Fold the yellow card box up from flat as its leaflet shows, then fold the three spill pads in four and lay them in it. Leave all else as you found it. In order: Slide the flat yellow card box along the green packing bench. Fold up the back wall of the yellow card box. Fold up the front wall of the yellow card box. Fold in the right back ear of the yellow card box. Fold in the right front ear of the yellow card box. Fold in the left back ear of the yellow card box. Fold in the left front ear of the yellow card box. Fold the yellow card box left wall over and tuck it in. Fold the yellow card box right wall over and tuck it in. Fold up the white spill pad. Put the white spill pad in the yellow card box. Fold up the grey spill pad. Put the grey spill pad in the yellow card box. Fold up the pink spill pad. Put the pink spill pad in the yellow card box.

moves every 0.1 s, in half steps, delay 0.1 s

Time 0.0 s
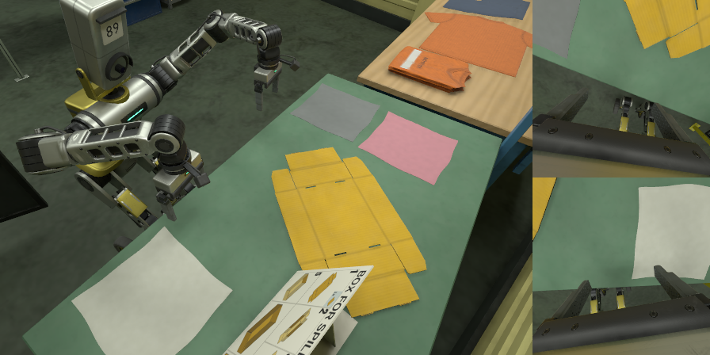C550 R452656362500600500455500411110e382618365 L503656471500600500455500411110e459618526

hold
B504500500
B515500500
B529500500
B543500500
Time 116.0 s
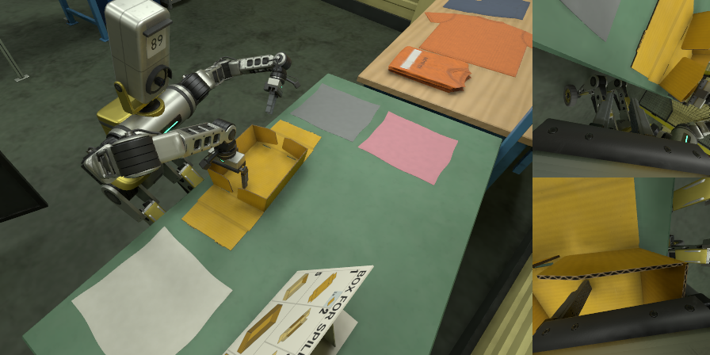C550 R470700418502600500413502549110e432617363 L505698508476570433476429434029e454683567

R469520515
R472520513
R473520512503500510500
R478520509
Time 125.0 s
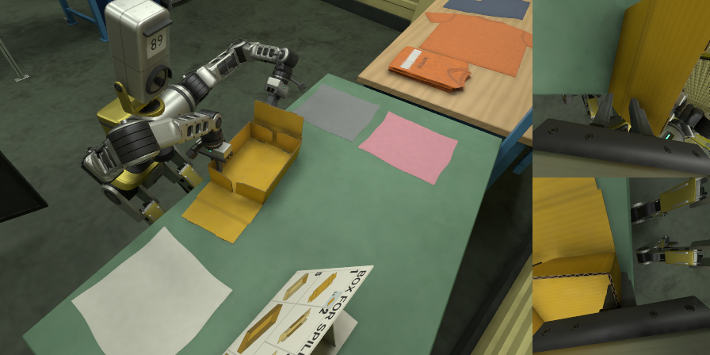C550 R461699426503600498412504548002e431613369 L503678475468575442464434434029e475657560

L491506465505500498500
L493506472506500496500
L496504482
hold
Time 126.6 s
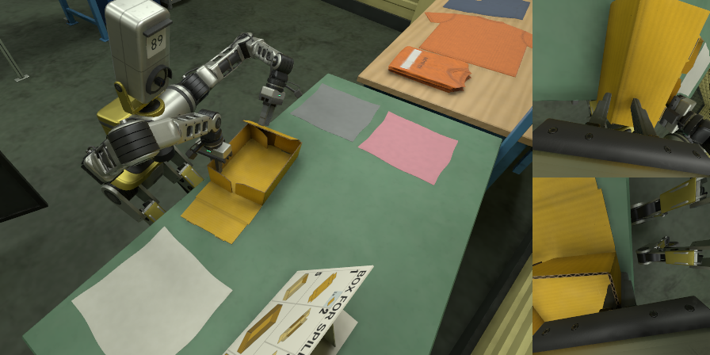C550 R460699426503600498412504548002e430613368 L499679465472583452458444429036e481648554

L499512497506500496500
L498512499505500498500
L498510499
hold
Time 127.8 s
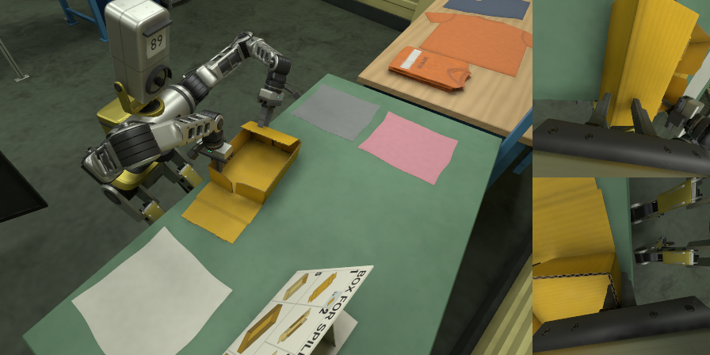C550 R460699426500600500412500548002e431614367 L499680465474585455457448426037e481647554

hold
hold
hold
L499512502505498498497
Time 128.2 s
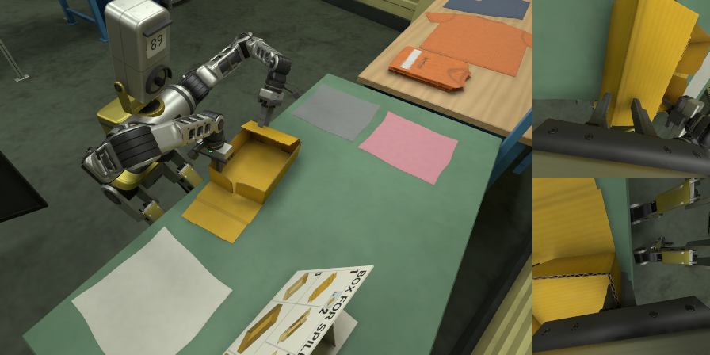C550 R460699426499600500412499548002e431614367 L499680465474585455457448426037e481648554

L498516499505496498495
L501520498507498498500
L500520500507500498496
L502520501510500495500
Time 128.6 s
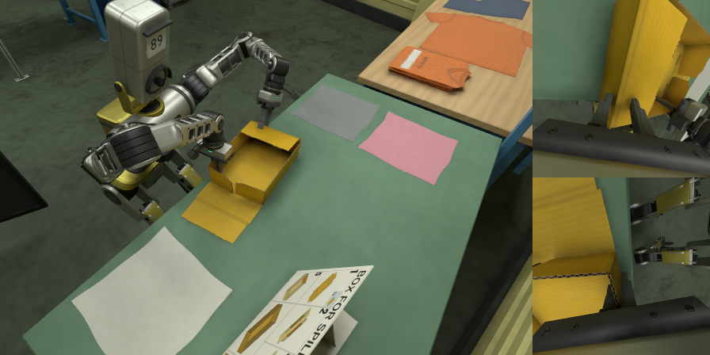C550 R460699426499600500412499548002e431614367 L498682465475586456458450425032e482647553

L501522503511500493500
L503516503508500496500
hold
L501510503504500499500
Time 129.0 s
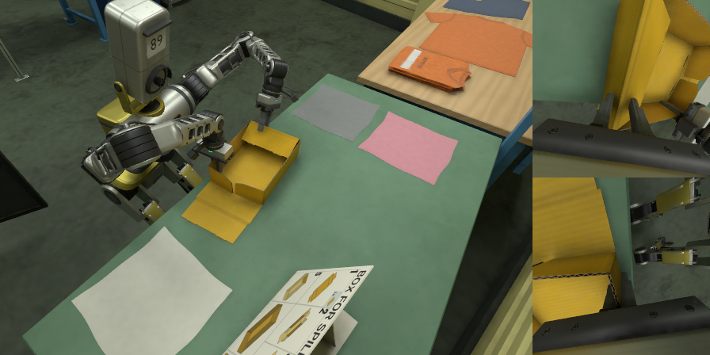C550 R460699426500600500412500548002e431614367 L498684465478589460456455422029e482646552

hold
hold
L501518503513500494500
L501528503523500489500
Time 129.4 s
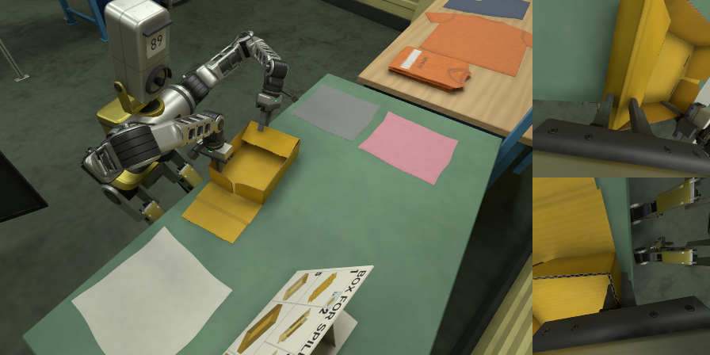C550 R460699426500600500412500548002e431614367 L498684465478589461456455422029e483646552

L500532500531500485500
L499534502531500483497e517456464
L501532503531500483500
L501530503531500483500
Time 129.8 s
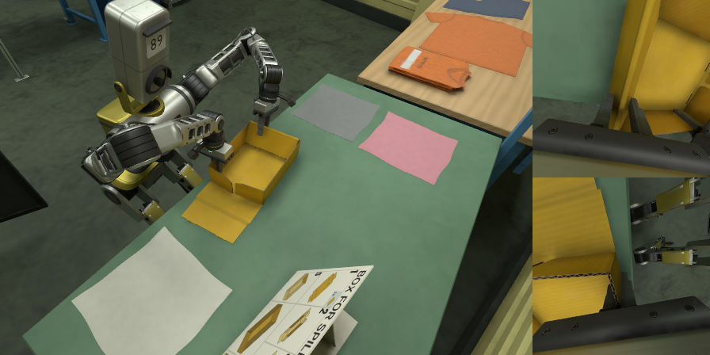C550 R460699426500600500412499548002e431614367 L498688465488597478453474416026e486639546

L501528503526500486500
L501524503521500488500
L501516503513500494500
L501508503507500498497
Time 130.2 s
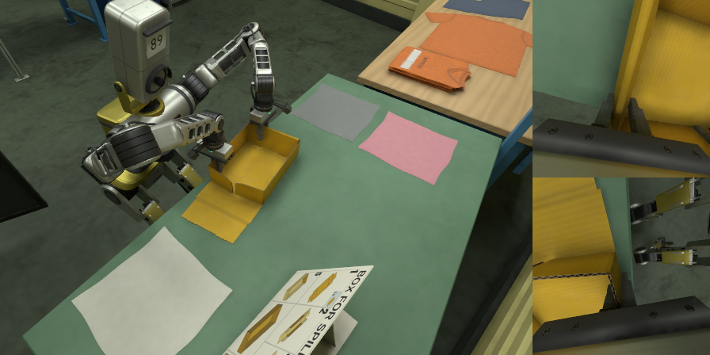C550 R460699426500600500412499548002e431614367 L498693464498600496451495413026e489632538

L501506503503500499508
hold
hold
hold
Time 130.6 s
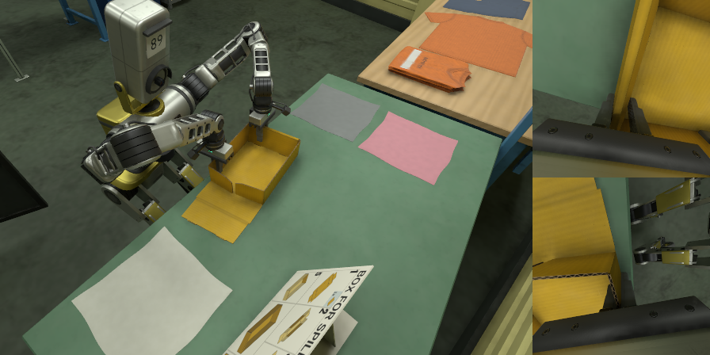C550 R460699426499600500412499548002e431614367 L498694465500600498451498413025e490631537

hold
L503502503502500501504
L502502505504500499490
L504502508
L506502508505500498490
L506502508
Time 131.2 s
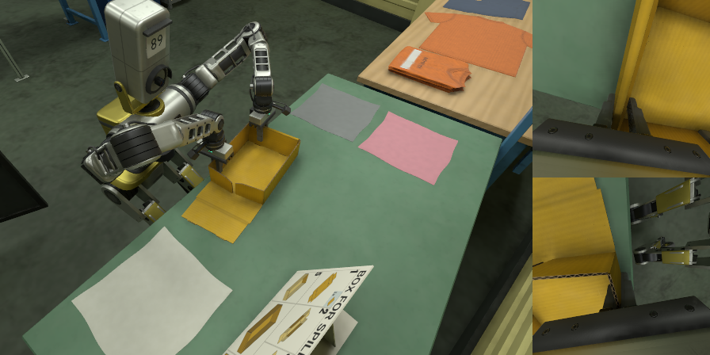C550 R460699426499600500412499548002e431614367 L498694465499600498451498413023e489631537

hold
hold
L504502506507500498490
hold
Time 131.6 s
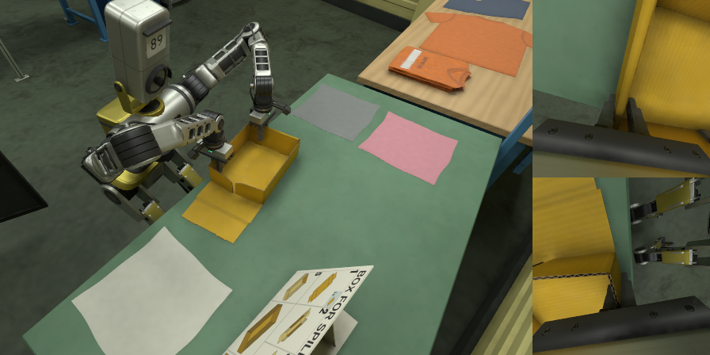C550 R460699426499600500412499548002e432614367 L498694465499600497451497413021e489632538

L504502506508500496490
L504504506506500496491
L503504503505500498492
hold
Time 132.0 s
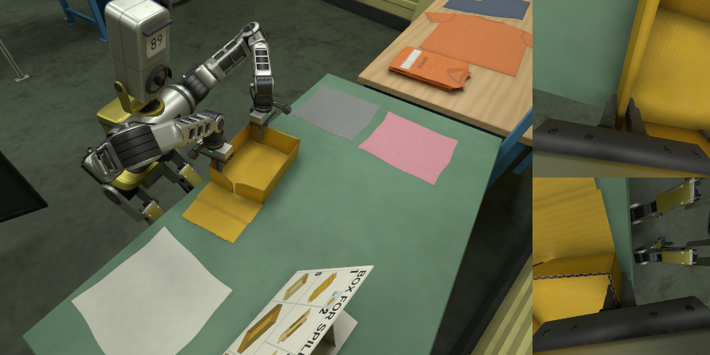C550 R460699426499600500412499548002e432614367 L499693466499600498451498413015e489632538

hold
hold
L502504501503500499503
L502506501503500499504
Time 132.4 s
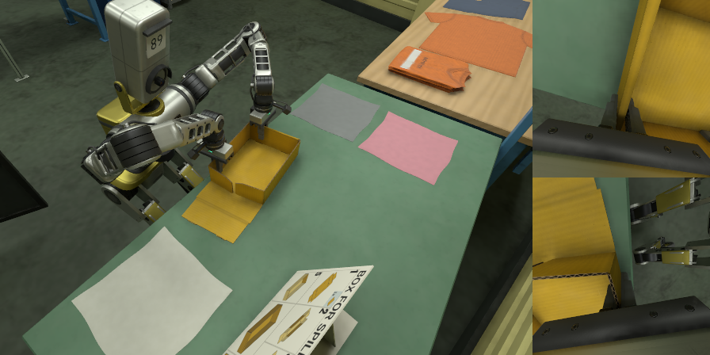C550 R460699426499600500412499548002e432614367 L499693466499600499451499413014e489631537

L500510500
L500514500
L502518501
L502522501
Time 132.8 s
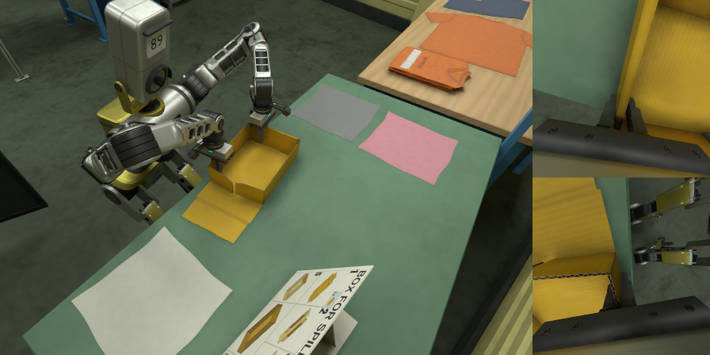C550 R460699426499600500412499548002e431614367 L499695465500600499451499413018e490632537

L500522500
L499522502503500499491
L501518503e507512498
L501512504502502501500e506516502
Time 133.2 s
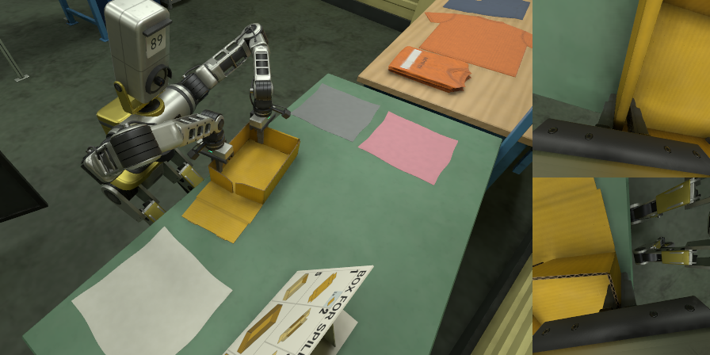C550 R460699426499600500412499548002e432614367 L499698465500600499452500413019e490633537

L499512502501502503493
L499512502502500501495
hold
hold
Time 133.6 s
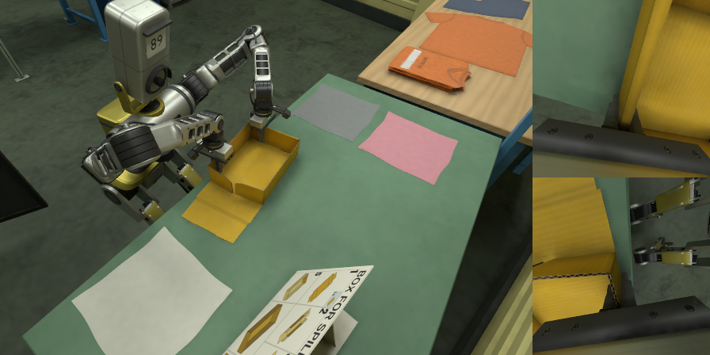C550 R460699426499600500412499548002e431614367 L499698466501600500451500413009e491634537

L498510499499502502497
L498510499499502502505
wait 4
L498512499
L498514499
L498516499
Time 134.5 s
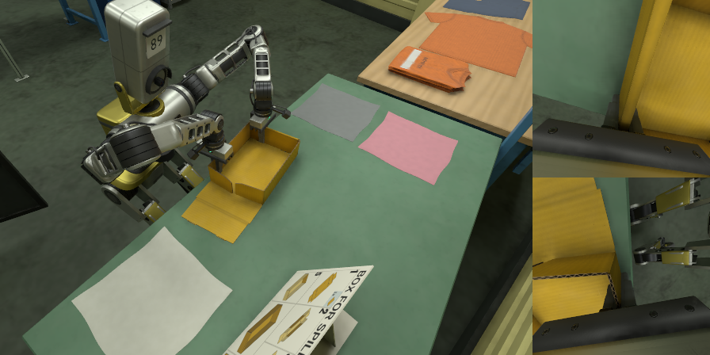C550 R460699426499600500412499548002e431614367 L499698466501600500451500413009e491634537

L498518499
hold
L498520499
hold
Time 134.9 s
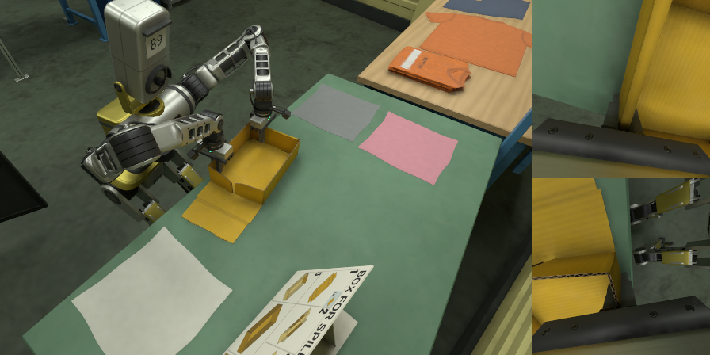C550 R460699426499600500412499548002e431614367 L499698466501600500451501413009e491634537

hold
hold
L498520499
L498524499
hold
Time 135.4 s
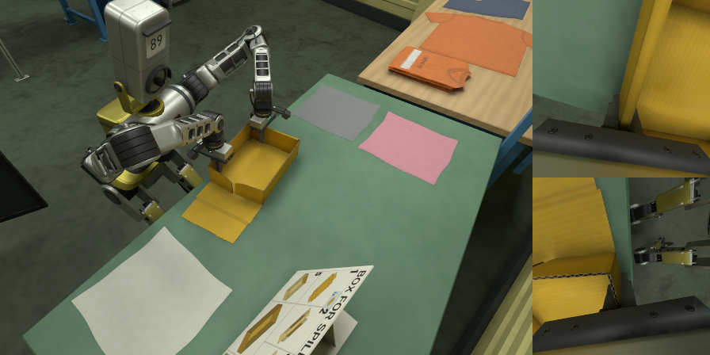C550 R460699426499600500412499548002e431614367 L499698466501600500451501413009e491634537

L498526499
hold
L498526499
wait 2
R501504503502498501512 L498520499
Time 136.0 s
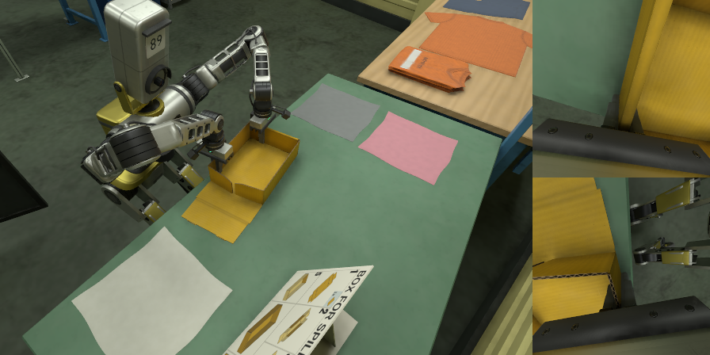C550 R460699426499600500412499548002e431614367 L499699466502600500451501413009e491635537

R501500503 L498514499
L498510499
R502492501500498500508 L498506499
R500462500e484484498 L498504499
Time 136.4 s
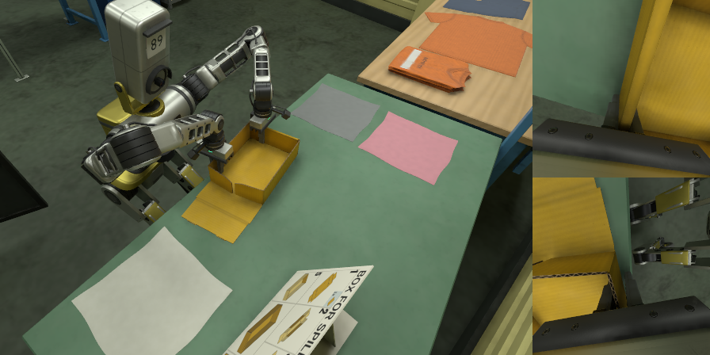C550 R460699426499600501412499547022e431615367 L499699466501600500451501413009e491635537

R501428498e470476494
R500410494500494500500e464478487
R496412486500486500500e466484482
R491426471500476500500e464492470
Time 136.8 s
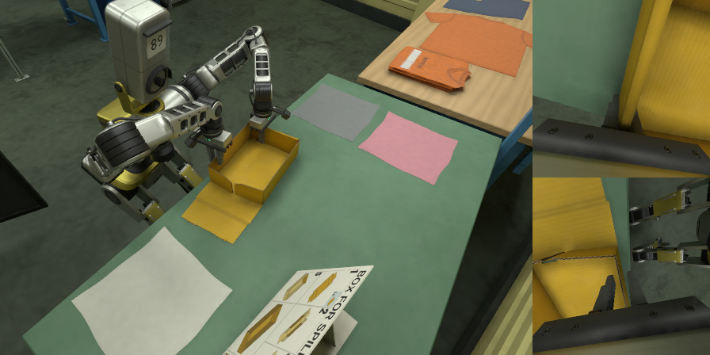C550 R460683425499600501410499544022e426611365 L499699466501600499451500413009e491635537

R486442457499470497500
R485464452500468494500
R485482452502468488500 L497504501501500503500
R484492450501468485500
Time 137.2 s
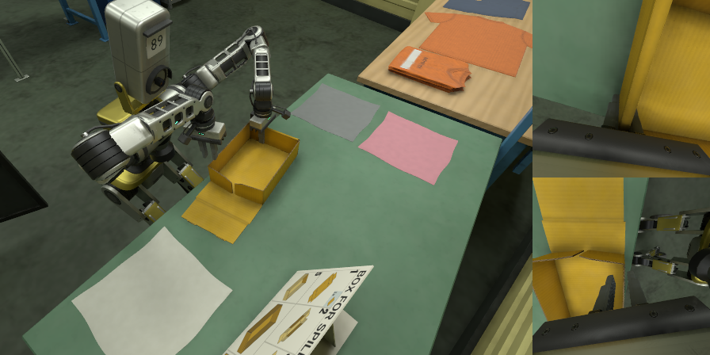C550 R457672417503600501403503523022e418611357 L499699466501600499451500413009e491635537

R482494449502468484500 L499504502499500504500
R482496449503470486500
R483496447503470486500 L499504502498500506500
R483496447501468485500e437538450 L499504502496500505500
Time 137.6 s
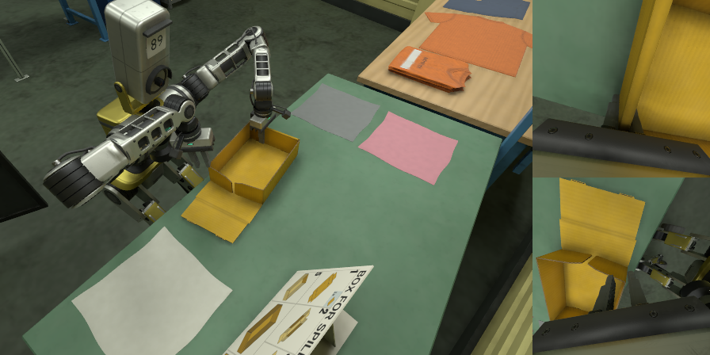C550 R453671406514599505401514500022e407617345 L499699466501600498451499413009e491635538

R480494448502468484500e432542453 L499504502495500507500
R480496448503470486500e433550455 L499504502496500505500
R481498447503470486497e434556460 L499504502496500505500
R482498449501468485497e434558466 L499504502495500507500
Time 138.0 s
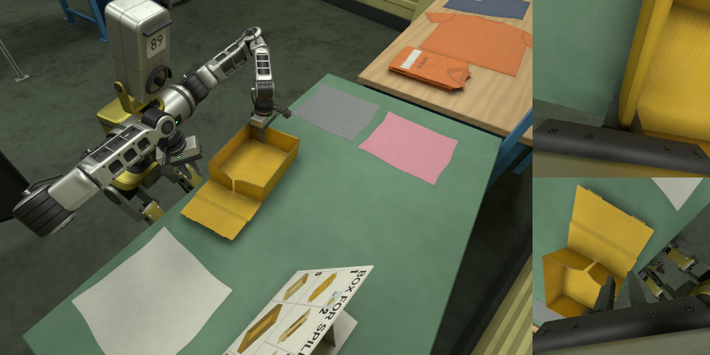C550 R449670394523597512406526478022e393626334 L499699466499600495451495413009e490637540

R483496452502468484500e435558475 L499504502495500507500
R484498454503468486500e436554482 L499504502496500505500
R486498457503468486500 L499504502496500505500
R487500459503470484500 L499504502496500505500
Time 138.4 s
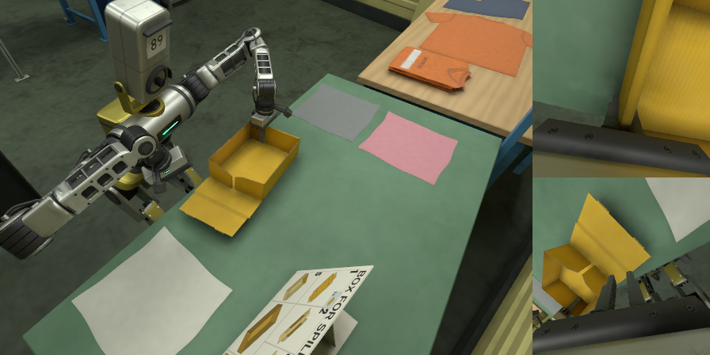C550 R445669384531593520417537458019e379639328 L499699466497600491451491413009e489638542

R491502461505470485500 L500504500496500505500
R492512461510470484500
R494526462514472486500 L500504500498500506500
R495542460516474484500
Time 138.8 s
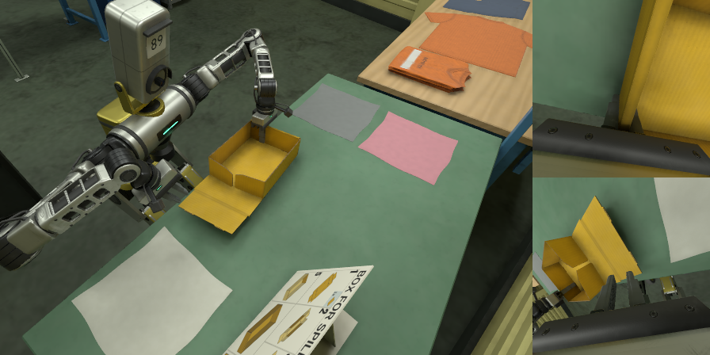C550 R443671376536587533433549444019e367650327 L499699466495599489451488413009e489640543

R498552463516474484500
R499562468516472484500
R500568477516472484500
R502572488515474486500
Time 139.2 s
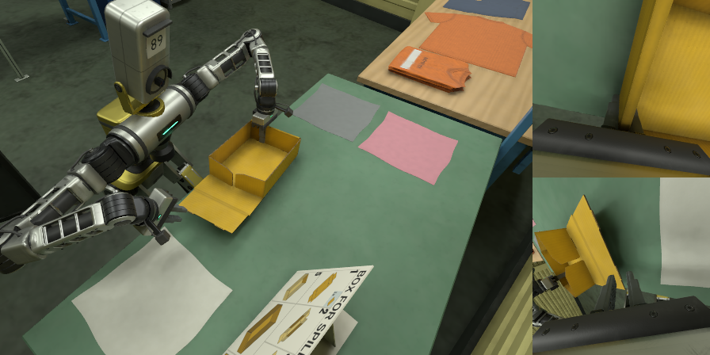C550 R443683368537578551451563439019e355661330 L499699466495599488451487414009e489640543

R504572499513476488500
R504546501507484492500
R502516501
hold
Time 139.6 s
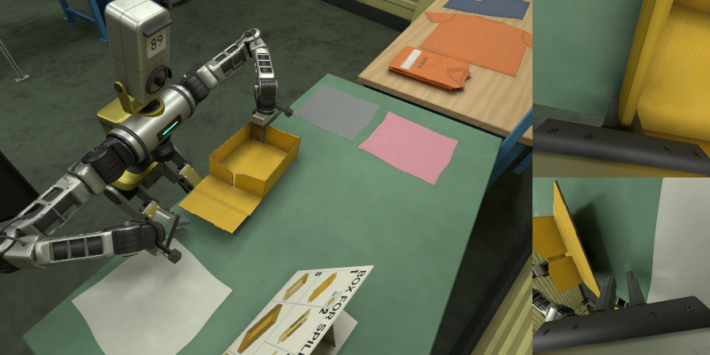C550 R443694368535571562465571439019e352663331 L499699466495599488452487414009e489640543

R500500500
R501502503
R508504513
R515506524
R517504529
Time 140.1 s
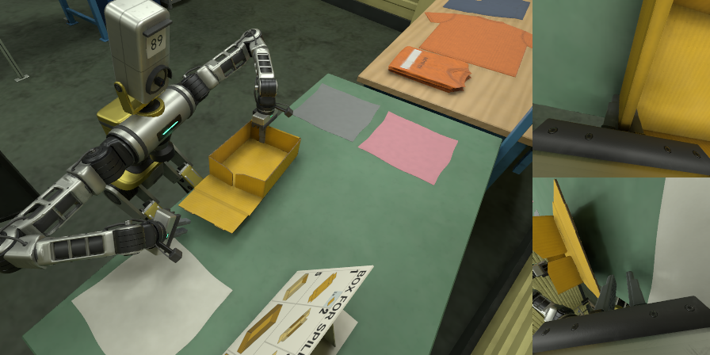C550 R444695369535571561465571439019e353663331 L499699466495599488452487414009e489640543

R516502527500500500503
R510498519 L497504501501500503500
R505494510500500500503 L497504501504500501500
R502492505 L497504501506500500500
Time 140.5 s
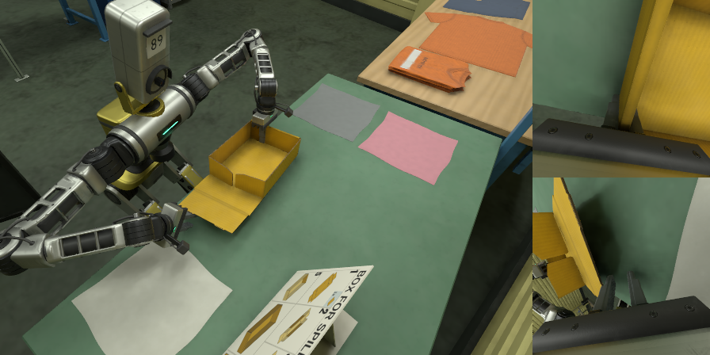C550 R447695374535571561465570438022e357662329 L499699466495599488452487414009e489640543

R503494503 L497504501509500499500
R504494506 L497504501510500497500
R506492508500500500504 L497504501511500498500
R505486510 L497504501511502498500
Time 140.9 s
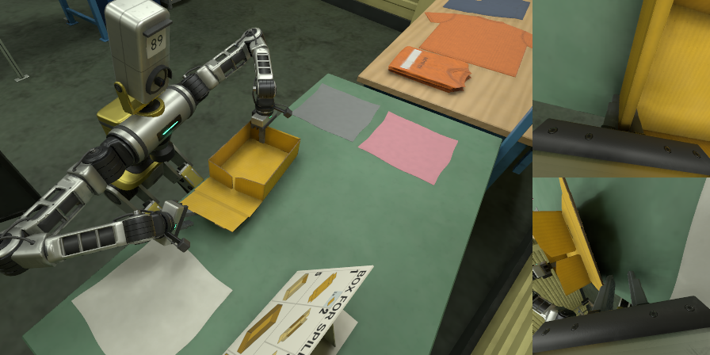C550 R447694375535571561465570438024e358661329 L499699466497600493451493413009e490638541

R506482508 L498504499510502497500
R506482508 L498506499507500498500
R507480509 L499506502506500500500
R508474513
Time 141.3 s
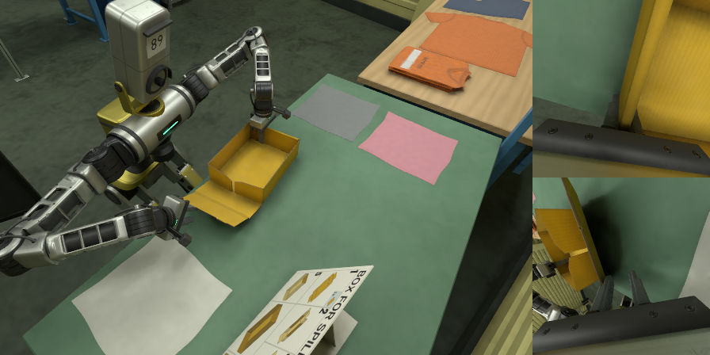C550 R448690377535571561465570438028e359660328 L499699466500600498451498413009e491636538

R510470519502500501503
R512468521 L499506502
R515466522500500500500
R520472533e532474494
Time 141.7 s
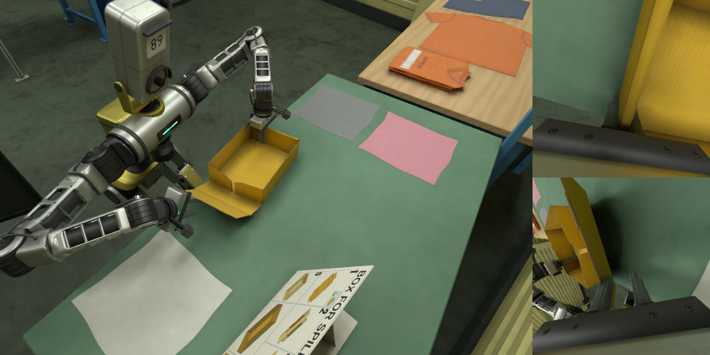C550 R450684380534571562465571439030e363658327 L499699466501600499451499413009e491636538

R525480543
R527486550
R529488550497500501500
R528492548495500502500
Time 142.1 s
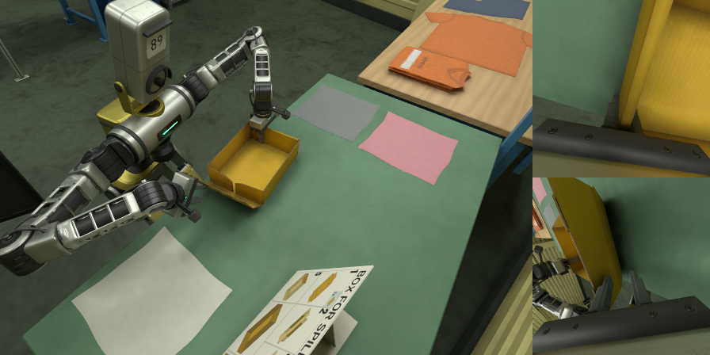C550 R455679389534571561465570438030e371653326 L499699466501600500451500413009e491635537

R526494545495500502500
R527498543495500502500
R525500543494500504500
R522500535494500504500
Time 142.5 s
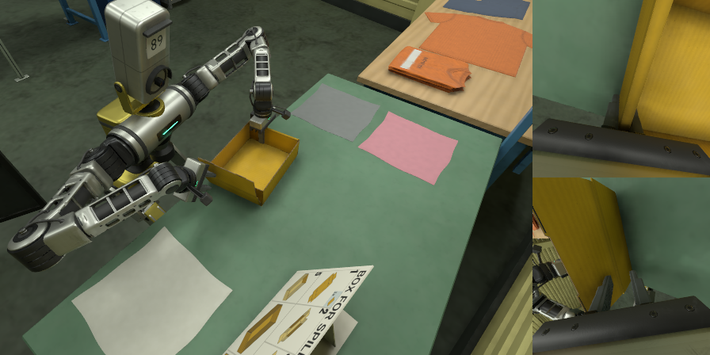C550 R461678398533574559463567436031e384647326 L499699466501600500451500413009e491635537

R516500527495500502500e535472510
R510502514
R502502505
hold
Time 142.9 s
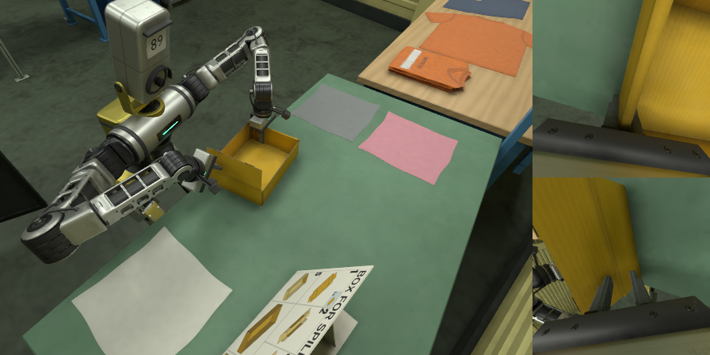C550 R464678404531576556462564434031e391641327 L499699466501600500451500413009e491635537

hold
R507500511497500501500
R510500519
R510500519497500501500
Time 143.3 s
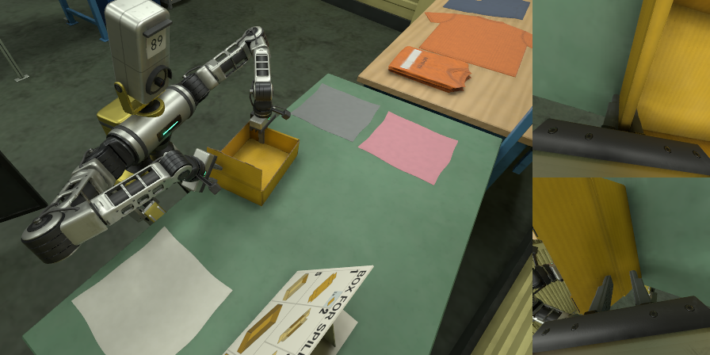C550 R464678405531577556462564433030e392641328 L499699466501600500451500413009e491635537

R510500514497500501504
R510502514495500502500
R510502514495500502504
R510506514494500504500
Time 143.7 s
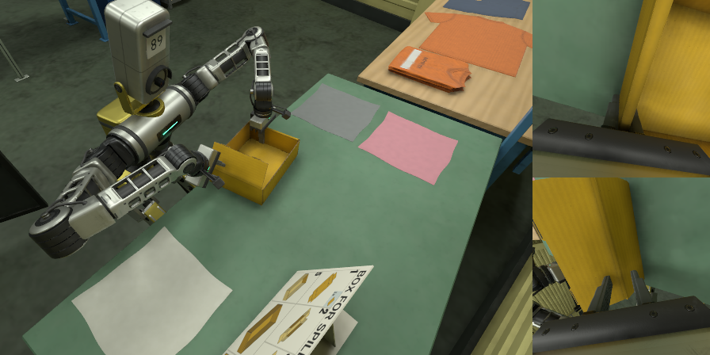C550 R466678408530579554461561431034e397638329 L499699466501600499451499413009e491636538

R511506512492500504500
R509508510492500504500
R504510508492500504500
R501512503492500506500
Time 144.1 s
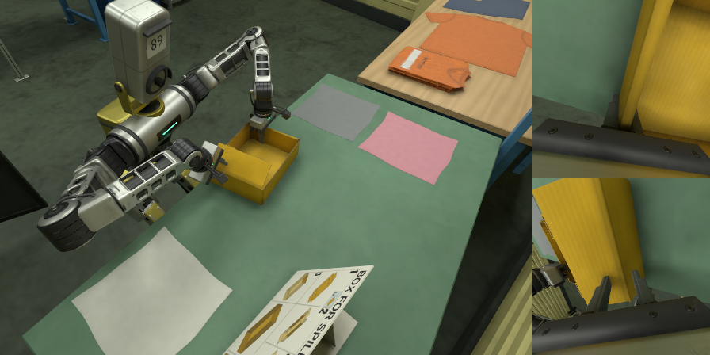C550 R467679410527583549459556428037e401635331 L499699466501600500451500413009e491635537

R499512497492500506500
R498514495492500504500
R496514492494500504500
R498512495
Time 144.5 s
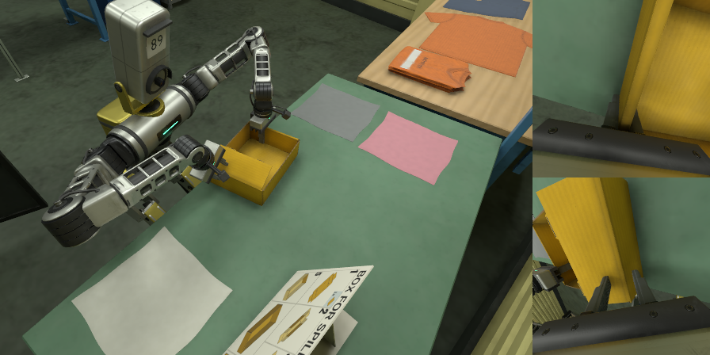C550 R467680410526585545458552426038e403634333 L499699466501600500451500413009e491635537

hold
hold
hold
hold
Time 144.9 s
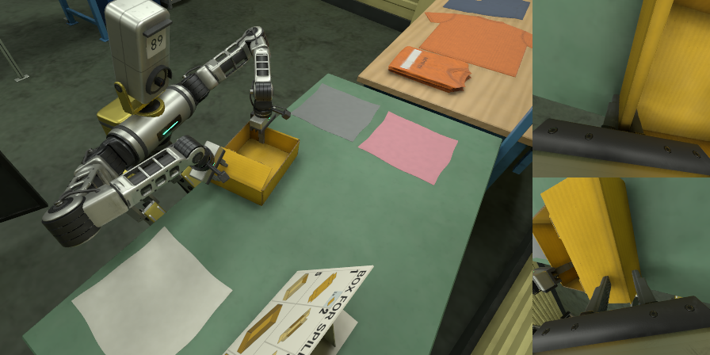C550 R467681409525586545458551425038e403634333 L499699466501600500451500413009e491635537

R500510500497500501497
R501514503497500501494
R503518503497500503500
R501520503494500504496
